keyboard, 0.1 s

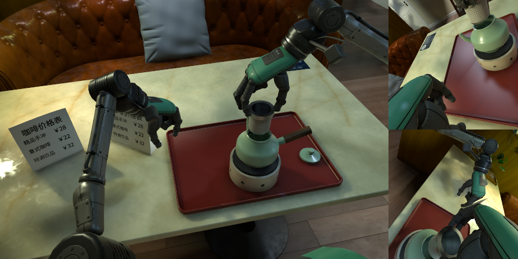R 133 415 523, 2 100 0, -100 2 -7, 52, tips 15 13 124, 24 79 125, 7 80 125, -10 42 56, -22 42 51. L -92 511 537, 1 100 -2, -72 -1 -70, 25, tips 15 -19 125, 15 -74 126, 6 -44 74, -10 -40 66, -22 -39 59. Base. Camera 651, -3 67 74, 100 4 0

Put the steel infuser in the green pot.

R> f1 x15 L> x1
